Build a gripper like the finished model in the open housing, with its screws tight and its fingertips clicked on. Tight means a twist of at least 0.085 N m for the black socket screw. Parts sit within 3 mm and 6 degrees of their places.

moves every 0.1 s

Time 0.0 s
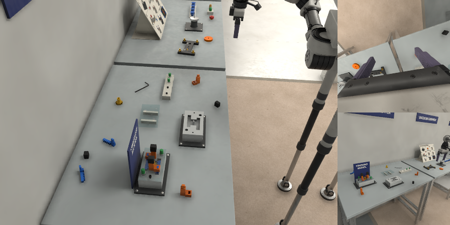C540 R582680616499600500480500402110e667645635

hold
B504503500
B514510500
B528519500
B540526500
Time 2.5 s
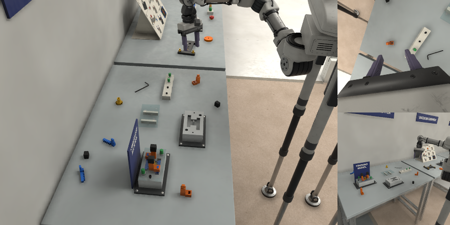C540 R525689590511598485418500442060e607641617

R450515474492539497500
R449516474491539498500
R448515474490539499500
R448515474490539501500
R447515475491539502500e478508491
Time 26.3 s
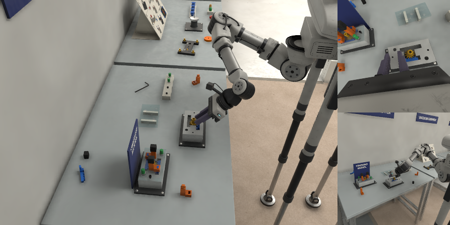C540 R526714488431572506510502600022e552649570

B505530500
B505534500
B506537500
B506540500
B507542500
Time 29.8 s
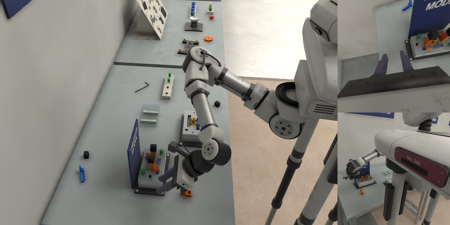C540 R489706403432573505509501600042e522646488

R457476495499496495533e498517508
R451479496499495494500e496517504
R448482499500495494500
R448484501500494494500
R448489505500494494500
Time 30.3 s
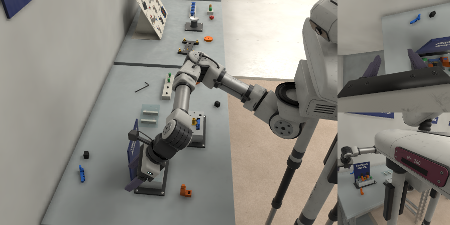C540 R465695402440580499500501600075e521651490

R447494510500494494500
R448500516501494494500
R451507521501494494500
R455514526501494494500
R459520530501495494500
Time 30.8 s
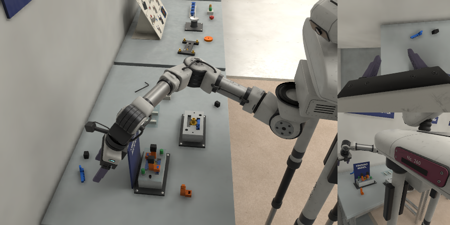C540 R442695409449586495491501600075e519657488

R463525534501495494500
R466527535501495495500
R469530537501495495500
R472531537501495496500
R475532536501496496500
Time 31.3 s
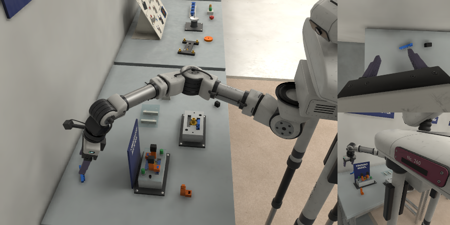C540 R422710428459591492481501598075e517666488

R478531532501497496500
R484528524501498497500
R490524515501498499500
R495517508
R498510503
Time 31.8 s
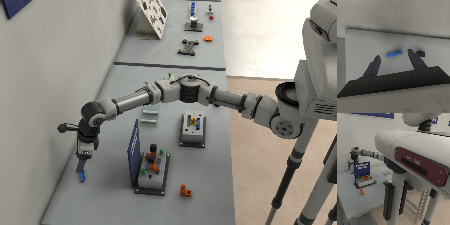C540 R415723439464593491477500597075e516673487

hold
hold
hold
hold
Re501488500
Re501474498
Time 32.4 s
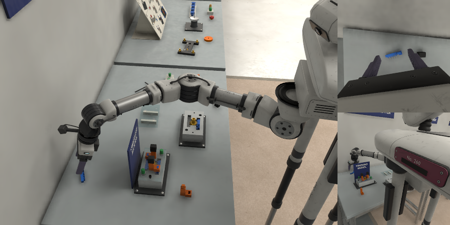C540 R415724439463593491477500597075e516672487

R500498501e500467495
Re501467493
R499499501e502467490
R499499500e502468487
R499498500e502470485
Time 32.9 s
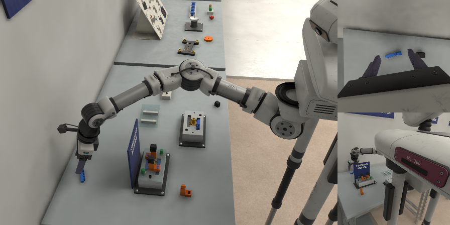C540 R415724439464593491477500597075e517656483

R500498500e502472484
R500498500e503474483
Re502477481
R500499500e502479480
Re502481479
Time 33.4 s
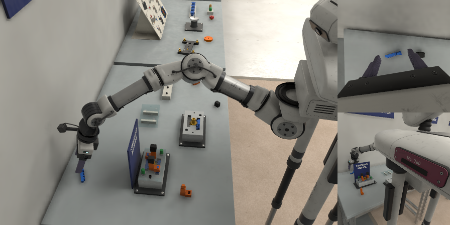C540 R415724439464593491477500597075e517643474

R499498500e503485483
R499499500500500501500
hold
R501501500
hold
hold
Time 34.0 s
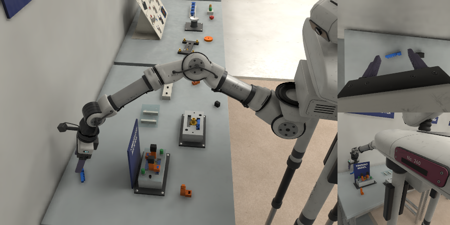C540 R415724439463593491477500597075e518639470

R500504502500499499465
R499510504500497499460
R498517506500496500460e496517512
R498520507500495500463e496521516
R499520507500496500500e496519513
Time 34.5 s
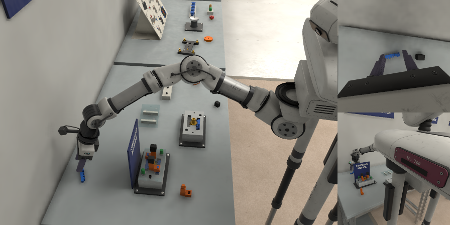C540 R415729441464593490473500596047e517645474

R499516503e497514508
R500511500e498510505
R500507500e498508504
R500504500
hold
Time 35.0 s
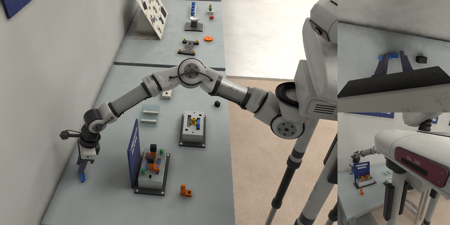C540 R414735442465593489471500596032e516650477

hold
R500500500500500500468
hold
hold
hold
hold
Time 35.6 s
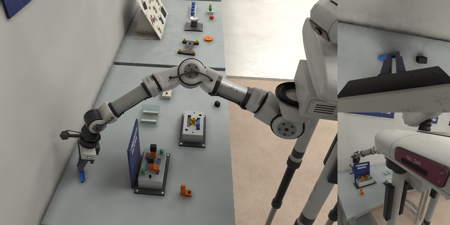C540 R414735442464593489471500596011e516650477

hold
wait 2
R500495500
R500489500e501499504
R501479502e504498510
R503473505e506497514
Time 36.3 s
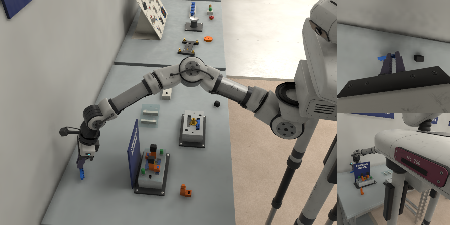C540 R414729443464593489471500596011e516650478

R508468512500501499500e512493521
R514467520500502499500e515492528
R521469530500504499500e521492537
R526472537500504499500e527496544
R529474541499504499500e530501547
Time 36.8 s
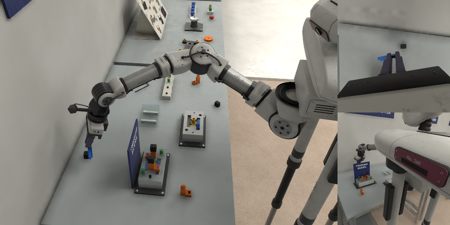C540 R424713456464593491475500597011e526646494

R531475542499504500500e532502545
R532476541500505499500e534503541
R534477541500505499500e535499536
R536480540500505499500e537502535
R538482539499505499500e540499532
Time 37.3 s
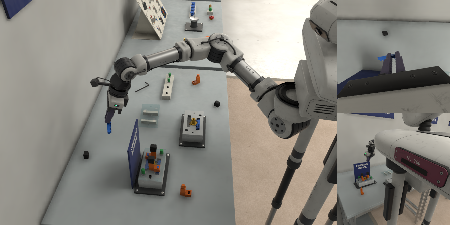C540 R441701476463593494484500599011e543646514

R541486537499505499500e541503531
R543489535499505499500e542506529
R546494533500505499500e546505527
R548498531500505499500e549499522
R550503528499505499500
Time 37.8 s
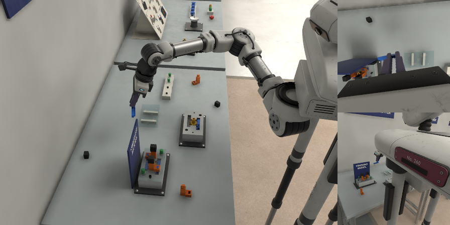C540 R464697493463593497493500600011e566647528

R552507525499505499500
R553511521499505499500
R553514518499505499500
R553518516499505499500
R553520514499505499500
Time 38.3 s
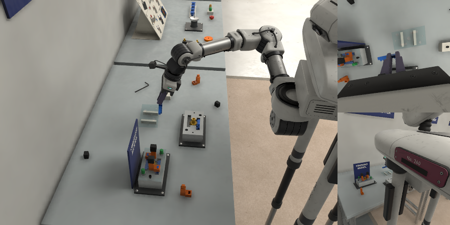C540 R490703503463593499502501600011e594648534

R553522512499504499500
R553522510500504499500
R550524509500504500500
R544524507499504500500
R533523505499503499500
